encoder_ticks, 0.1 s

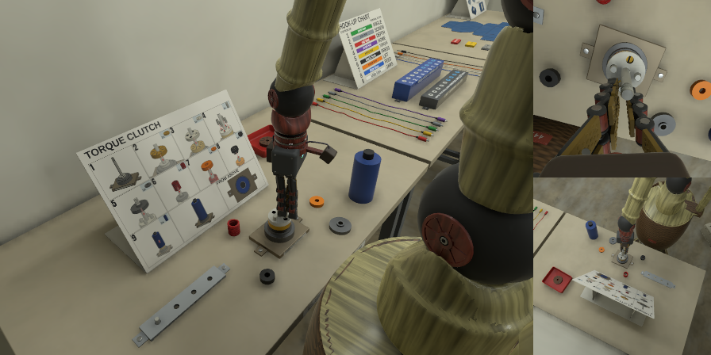R joints 21 0 42 114 0 23 -41, 390 -138 104, 0 0 -100, 35 -94 0, 8. Torso joints 258. Base. Camera 31 339 638, 53 -60 -60, -76 -65 -2
2288,2053,2531,3348,2045,2307,1576,8,258,0,0,2048

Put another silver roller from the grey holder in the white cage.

2287,2055,2531,3346,2046,2307,1577,0,257,0,0,2048
